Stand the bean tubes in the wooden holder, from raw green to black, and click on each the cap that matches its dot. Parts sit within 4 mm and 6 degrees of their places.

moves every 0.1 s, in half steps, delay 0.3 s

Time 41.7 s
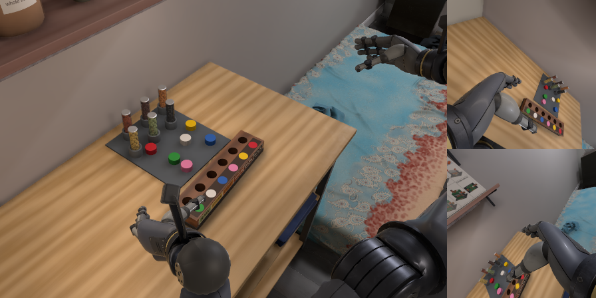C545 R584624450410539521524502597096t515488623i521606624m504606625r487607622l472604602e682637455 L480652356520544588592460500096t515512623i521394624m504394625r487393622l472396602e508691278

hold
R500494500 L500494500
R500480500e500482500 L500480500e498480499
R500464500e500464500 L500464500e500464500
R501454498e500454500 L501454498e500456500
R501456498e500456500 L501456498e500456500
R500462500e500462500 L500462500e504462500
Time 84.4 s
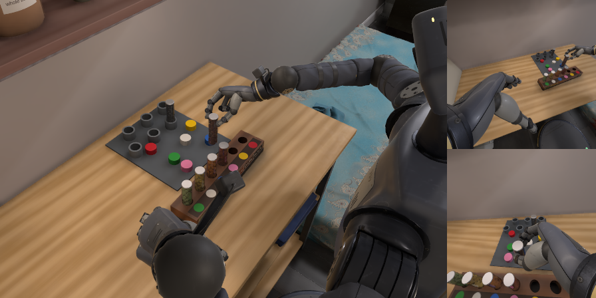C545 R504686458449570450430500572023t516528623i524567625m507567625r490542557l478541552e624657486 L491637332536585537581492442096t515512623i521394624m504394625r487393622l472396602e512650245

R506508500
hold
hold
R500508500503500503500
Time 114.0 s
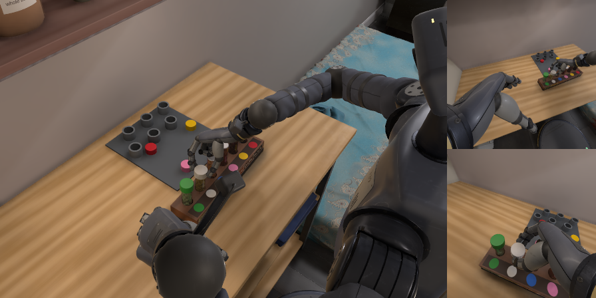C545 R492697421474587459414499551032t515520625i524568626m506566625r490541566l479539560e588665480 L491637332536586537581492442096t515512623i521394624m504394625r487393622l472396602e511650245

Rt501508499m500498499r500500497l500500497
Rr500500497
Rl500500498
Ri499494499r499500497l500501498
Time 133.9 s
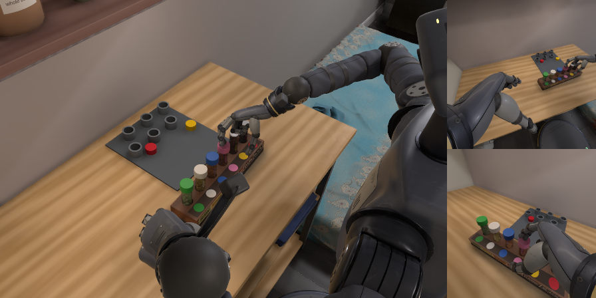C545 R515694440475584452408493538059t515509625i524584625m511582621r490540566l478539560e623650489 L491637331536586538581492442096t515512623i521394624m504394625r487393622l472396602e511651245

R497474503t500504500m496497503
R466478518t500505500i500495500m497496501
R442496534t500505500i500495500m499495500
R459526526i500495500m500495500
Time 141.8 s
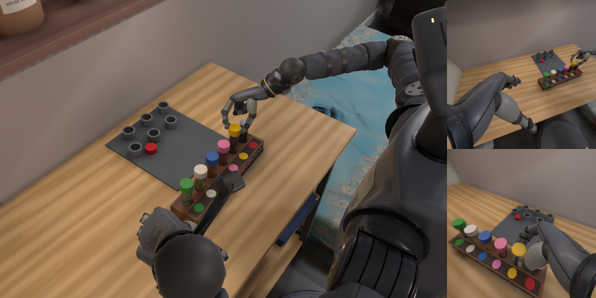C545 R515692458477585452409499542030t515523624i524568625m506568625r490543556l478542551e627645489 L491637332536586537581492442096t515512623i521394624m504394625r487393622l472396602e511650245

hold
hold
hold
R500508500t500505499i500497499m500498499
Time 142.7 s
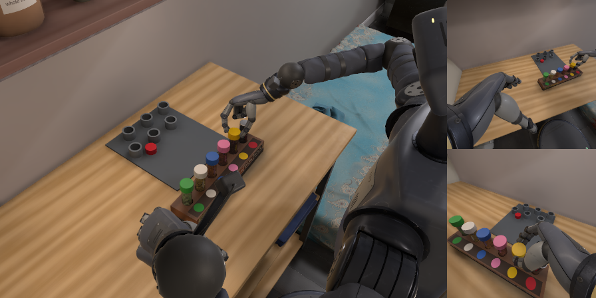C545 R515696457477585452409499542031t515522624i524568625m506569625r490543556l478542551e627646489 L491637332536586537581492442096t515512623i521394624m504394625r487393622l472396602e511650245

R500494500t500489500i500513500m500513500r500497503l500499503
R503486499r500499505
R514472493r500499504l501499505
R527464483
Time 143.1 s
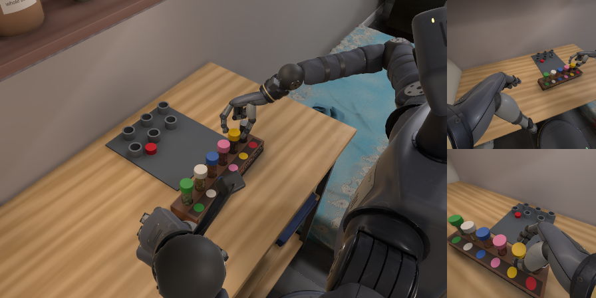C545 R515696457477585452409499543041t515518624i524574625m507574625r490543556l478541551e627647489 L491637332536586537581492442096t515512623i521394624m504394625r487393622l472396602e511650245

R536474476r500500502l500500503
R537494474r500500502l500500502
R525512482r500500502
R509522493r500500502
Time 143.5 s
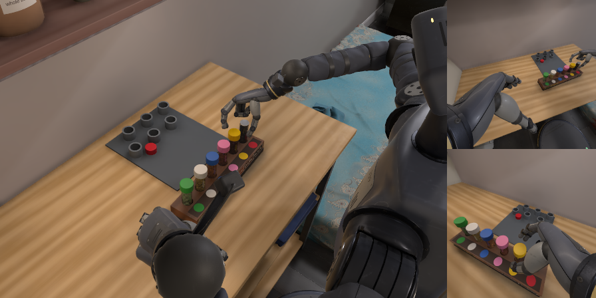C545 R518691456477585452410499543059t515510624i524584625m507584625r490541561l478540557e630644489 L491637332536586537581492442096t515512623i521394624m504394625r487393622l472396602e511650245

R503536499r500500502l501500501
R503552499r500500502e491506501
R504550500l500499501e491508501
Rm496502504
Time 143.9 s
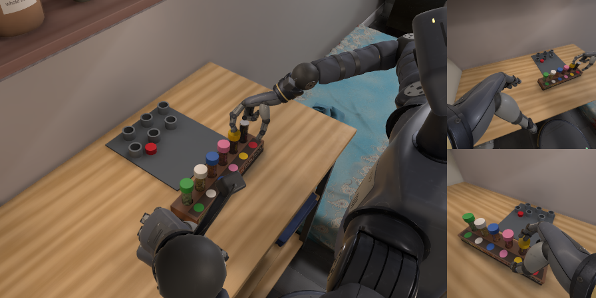C545 R523692452476585452410499543060t515509624i524584625m507584625r490541564l478540558e634642488 L491637331536586537581492442096t515512623i521394624m504394625r487393622l472396602e511650245

Rm494502505
Rm494501506
R503534499t500505500i500495500m495498505
R503504499m495496504
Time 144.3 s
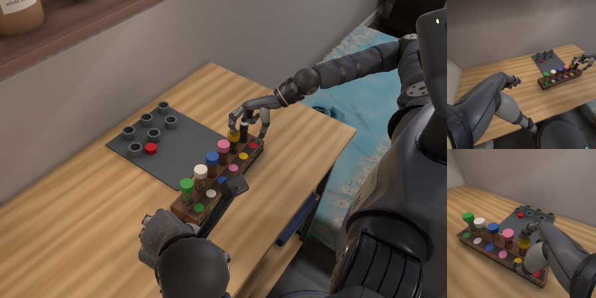C545 R523694452472584454410494542060t515509624i524584625m511584621r490541566l478539560e634642488 L491637331536586538581492442096t515512623i521394624m504394625r487393622l472396602e512651245

R497476503t500505500i500495500m496496503
R469478522t500504500i500495500m497496501
R445496538t500504500i500495500m500495500
R458524528t500504500i500495500m500495500
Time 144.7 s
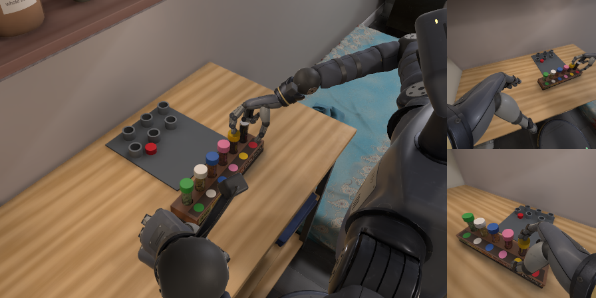C545 R523693452473585454410495543054t515513624i524580625m509583624r490541566l478539560e634642488 L491637331536586537581492442096t515512623i521394624m504394625r487393622l472396602e511651245

R485542509t500504500i500495500m500495500
R502534501t500504500i500495500m500495500
Rt500504500i500495500m500495500
Rt500504500i500495500m500495500
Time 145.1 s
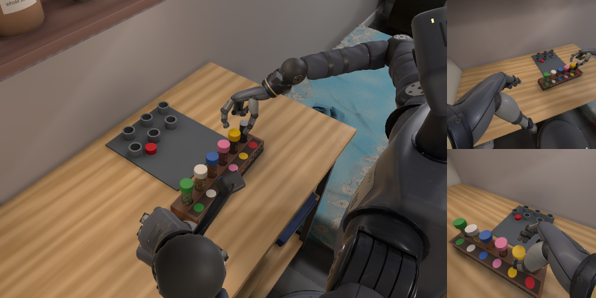C545 R516693458477585452409499542043t515517624i524574625m506576625r490541566l478539560e627645489 L491637331536586537581492442096t515512623i521394624m504394625r487393622l472396602e511650245

Rt500504500i500495500m500495500
Rt500499500i499500500m500495500
R500498500m500497500
R500490500t501506499i499497499m500499499l501500499
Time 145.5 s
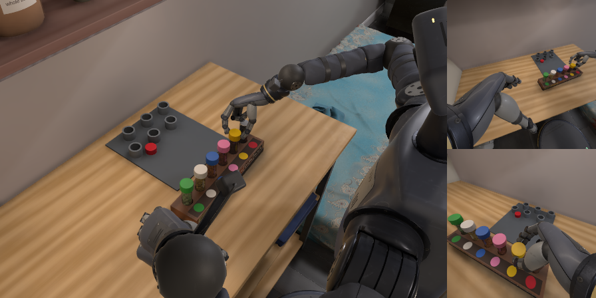C545 R516697458477585452409499542033t515521624i524569625m506570625r490541566l478539560e627646489 L491637332536586537581492442096t515512623i521394624m504394625r487393622l472396602e511650245

R500484500t501512498i500495499m500498499r500500497l501500497
R500486500t501508499i500497500m500499499
Ri500496499m500498499r500500497l501500497
Ri499495499m500497499r500500497
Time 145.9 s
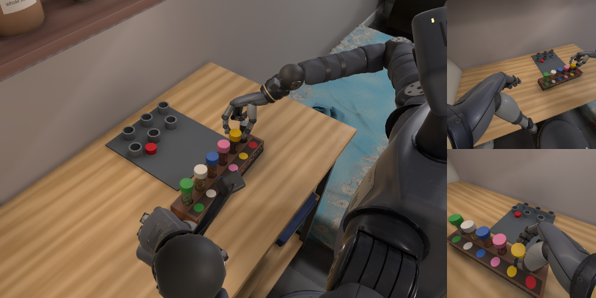C545 R516696458477585452409499543032t515520625i523568625m506567626r490541566l478539560e627646489 L491637332536586537581492442096t515512623i521394624m504394625r487393622l472396602e511650245

Rl500501498
R500502500t500505499i499497499m500498499
R500510500t500502500i500499500m500499500r500500501l500500501
R500518500t500499500i500501500m500501500
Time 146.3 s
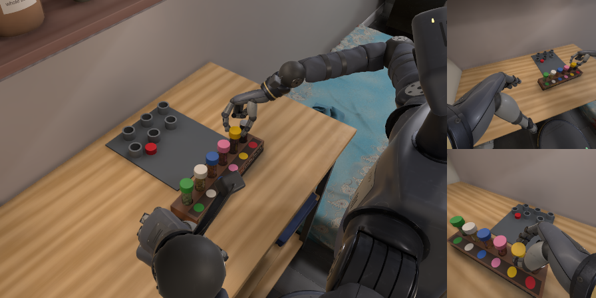C545 R516694458477585452409499543031t515522624i524568625m506568625r490540561l479539556e627645489 L491637332536586537581492442096t515512623i521394624m504394625r487393622l472396602e511650245

R500514500t500498500i500502500m500503500
R500504500t500497500i500504500m500504500
Rt500496500i500504500m500505500
R500496500t500495500i500508500m500507500r500500502l500500502
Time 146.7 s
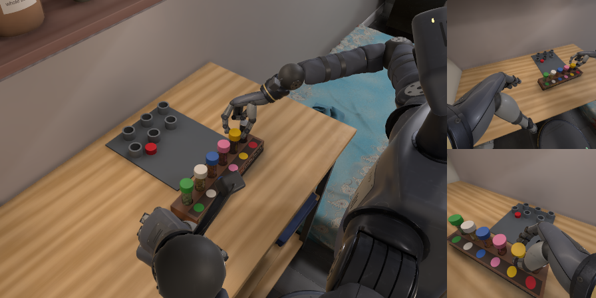C545 R516697458477585452409499542033t515521625i524569626m506569626r490540562l479539556e627646489 L491637332536586537581492442096t515512623i521394624m504394625r487393622l472396602e511650245

R496480500t500497500
R487464501r500500502
R455472503503502497500i500501500r500500502l500500502
R422492506506506496500e420520505
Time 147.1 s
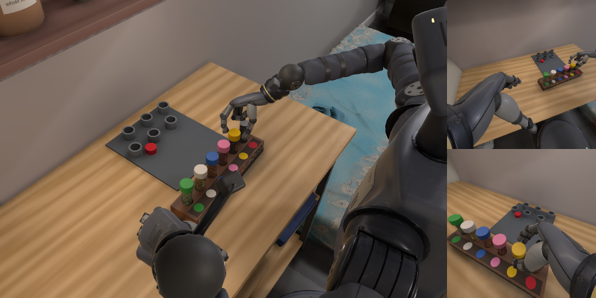C545 R516696458477585452409499543045t514516625i524576626m506576625r490540563l479539557e627646489 L491637332536586537581492442096t515512623i521394624m504394625r487393622l472396602e511650245

R401508508509510495500e398526501
R398516509509512493500e392524494
R399520508511512494500
R401522508511514494500
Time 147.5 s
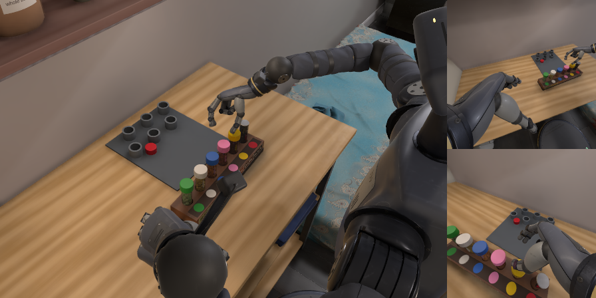C545 R504692459477586455411500545047t514515625i524578626m506578625r490540565l479539559e618648490 L491637332536586537581492442096t515512623i521394624m504394625r487393622l472396602e511650245

R402526507511514494500
R402530507514514493500
R401534508513514495500
R406540508511512494500e402508450
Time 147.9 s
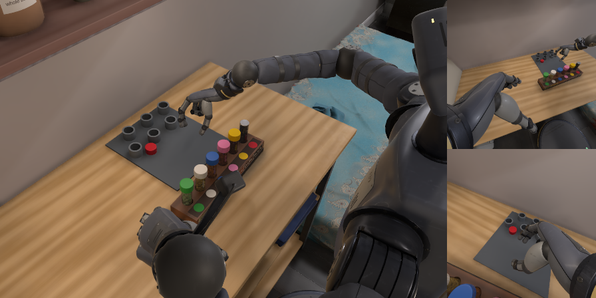C545 R482697461478591464415501553047t514515625i524578626m506578625r490540566l479539560e595653487 L491637332536586537581492442096t515512623i521394624m504394625r487393622l472396602e511650245

R414550508509512495500e410508445
R425558508508510497500
R452566506507506499500
R479564504
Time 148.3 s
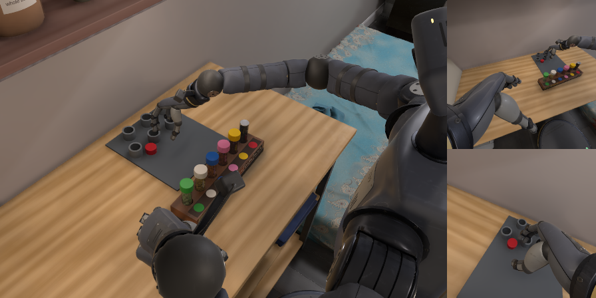C545 R461705463481594473420501560047t514515625i524578626m506578625r490540566l479539560e573656478 L491637332536586537581492442096t515512623i521394624m504394625r487393622l472396602e511650245

R495550502
R499534502
R502520501
R502508501500500500500
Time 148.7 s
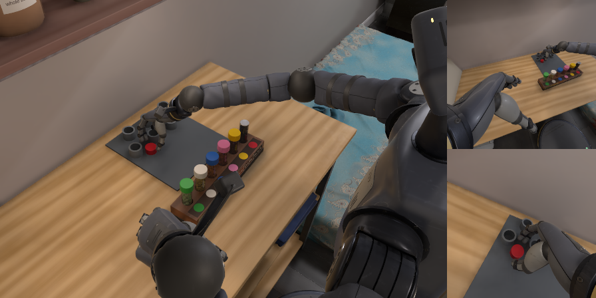C545 R452718464481595477422500563047t514515625i524578626m506578625r490540566l479539560e561660467 L490637331536586537581492442096t515512623i521394624m504394625r487393622l472396602e511650245

R500500500
hold
hold
hold
R500502500t501506500i500495500m500495500
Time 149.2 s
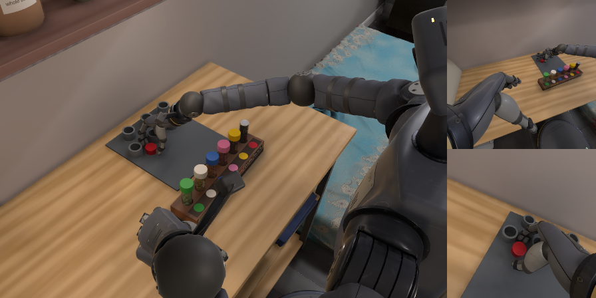C545 R452721464481595477422500563047t514515625i524578626m506578625r490540566l479539560e561662466 L491637332536586537581492442096t515512623i521394624m504394625r487393622l472396602e511650245

R500504500
Rt500505500i500494500m500495500
Rt500505500i500494500m500495500
Rt500504500i500494500m500495500
Rt500505500i500494500m500495500
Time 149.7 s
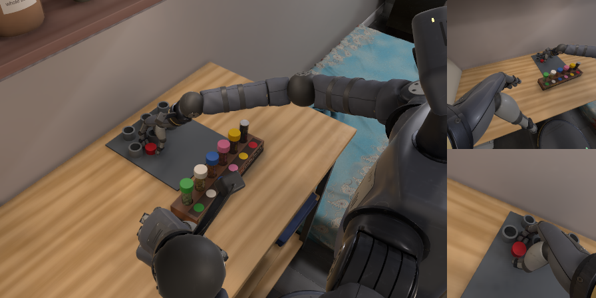C545 R452721464481595477422500563038t515520625i524573626m506573625r490540566l479539560e561662466 L491637332536586537581492442096t515512623i521394624m504394625r487393622l472396602e511650245

Rt500500499i500499500m500494500
R502496501t500504499i500497499m500499499
R506478500t501509498i499496499m500498499r500500499l500500498
R516458502t501512498i499495499m500498498r500500497l501500497
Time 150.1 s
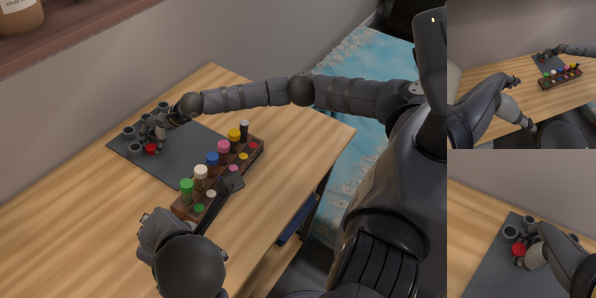C545 R452721464481595477422500563031t515523625i524568626m506568626r490540566l479539560e561662466 L491637332536586537581492442096t515512623i521394624m504394625r487393622l472396602e511650245

R546446504500498500500m500497499e545476547
R576444506500494500500r500500497l501501497e571474562
R594448509500492500500m500496499r500500497e588478563
R600454509498490499500t500509498l500500498e593478557
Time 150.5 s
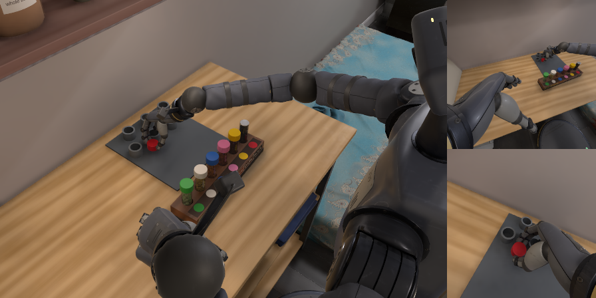C545 R455716464481595477422500563029t515524624i524568626m507568625r490540564l479539557e563661468 L490637331536585537581492442096t515512623i521394624m504394625r487393622l472396602e511650245

R603456508498490499500r500500497l500500498
R602458506499490497500
R602460506499490497500t501509498r499501497l500501498
R604460507498488499500
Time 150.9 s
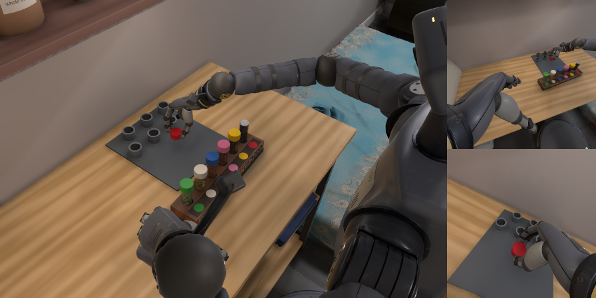C545 R475705466482595476419499559029t515524624i524568626m507568625r491540560l479540554e580656481 L491637332536585537581492442096t515512623i521394624m504394625r487393622l472396602e511651245

R605462509498488499500
R605464509498490499500r500501499l500501499
R604466507498492499500
R600472505501492498500
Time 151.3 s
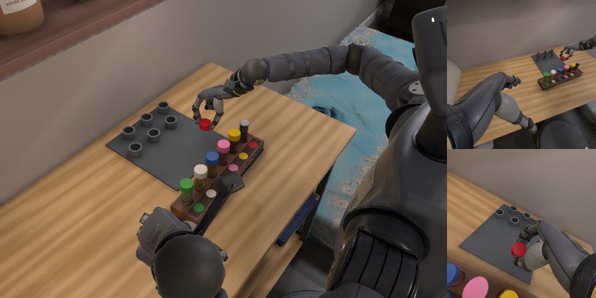C545 R497696467483595475415499552029t515524624i524568626m507568625r490541557l479541552e601650489 L491637332536585537581491442096t515512623i521394624m504394625r487393622l472396602e512651245

R580488505r500501499
R557502504498496499500
R529512503
R510512502
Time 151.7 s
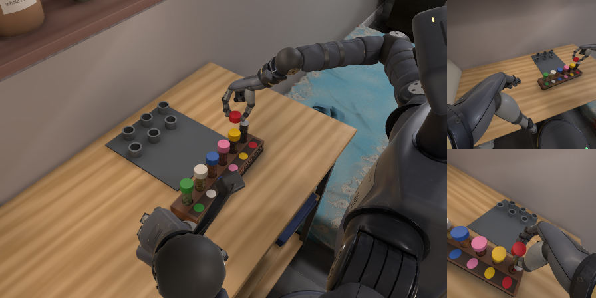C545 R518689469485596475412499548029t515524624i524568626m507568625r490542557l478542551e623643490 L491637332536585537581492442096t515512623i521394624m504394625r487393622l472396602e511651245

R502508501
hold
R500500500
hold
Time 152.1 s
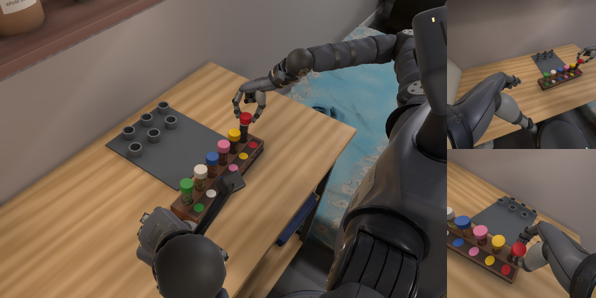C545 R524691469486595473411500547029t515524624i524568626m507568625r490542556l478542551e631640489 L491637332536586537581492442096t515512623i521394624m504394625r487393622l472396602e511650245

hold
R497502501501500498500
R496504500
R496506500501500498500
R498510499
